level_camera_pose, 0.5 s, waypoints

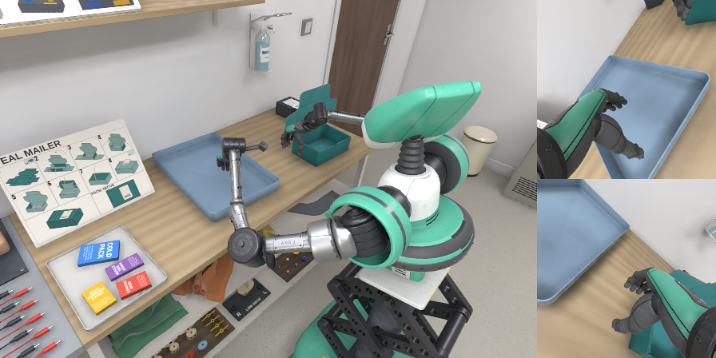R 138 742 1185, 1 100 -1, -71 1 70, 66, tips 15 6 125, 21 87 125, 4 87 125, -12 88 122, -27 90 109. L -92 748 989, 0 100 -1, 27 -1 -96, 91, tips 15 6 124, 21 -100 126, 4 -100 126, -13 -101 122, -28 -100 105. Base. Camera 1643, 3 61 79, 100 -5 0
R534685546501600499429501570066t500500500i500500500m500500500r500500500l500500500 L477687497500600499527499404091t500500500i500500500m500500500r500500500l500500500 B500500500

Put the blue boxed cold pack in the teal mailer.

R534685546501600499429502570066 L477687497500600499527499404090i500501500 B511661500
